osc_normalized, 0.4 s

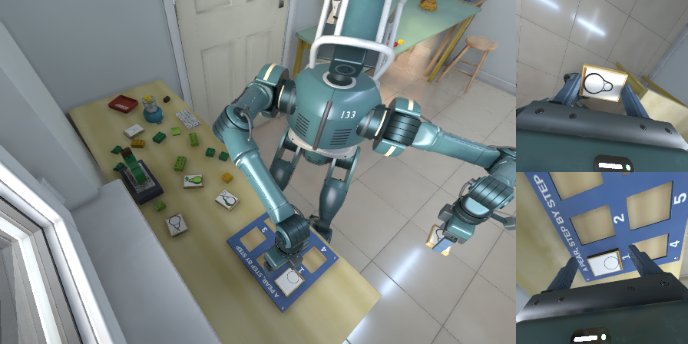R 519 34 65, -1 1 -100, -86 51 1, 92. L 290 420 142, 2 8 -100, 97 -24 0, 72. Base. Camera 797 42 798, -59 -22 -78, -40 91 5

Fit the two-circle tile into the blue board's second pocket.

[-0.294, -0.509, 0.065, -0.003, -0.003, -0.224, -0.38, 0.000, 0.000, 0.000, 0.000, 0.000, 0.000, -0.15, 0.000, 0.000, 0.000]
